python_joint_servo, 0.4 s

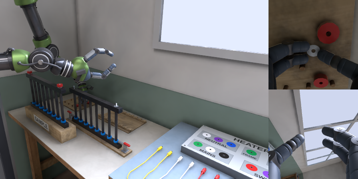R joints 0 -48 141 0 -28 0, 404 -222 473, 97 0 25, -25 0 97, 30, tips 0 -24 146, 12 23 147, -12 23 147. L joints 49 12 50 32 -88 46, 359 456 8, 0 0 -100, 24 -97 0, 12, tips 0 15 129, 12 -14 131, -12 -14 131. Torso joints 801. Base. Camera 233 -933 619, 34 88 -34, 94 -34 3
right.servo_j([0.005, -0.840, 2.462, 0.004, -0.492, -0.004])
right.gripper.move(0.030)
right.move_thumb(0.000, -0.024, 0.146)
right.move_index(0.012, 0.023, 0.147)
right.move_middle(-0.012, 0.023, 0.147)
left.servo_j([0.862, 0.210, 0.876, 0.553, -1.542, 0.800])
left.gripper.move(0.012)
left.move_thumb(0.000, 0.015, 0.129)
left.move_index(0.012, -0.014, 0.131)
left.move_middle(-0.012, -0.014, 0.131)
torso.move(0.801)
base.move(0.000, 0.000, 0.000)

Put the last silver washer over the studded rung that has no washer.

right.servo_j([0.003, -0.840, 2.462, 0.001, -0.493, -0.001])
left.servo_j([0.862, 0.210, 0.873, 0.551, -1.538, 0.799])
left.gripper.move(0.000)
left.move_thumb(0.000, 0.010, 0.127)
left.move_index(0.012, -0.009, 0.129)
left.move_middle(-0.012, -0.009, 0.129)
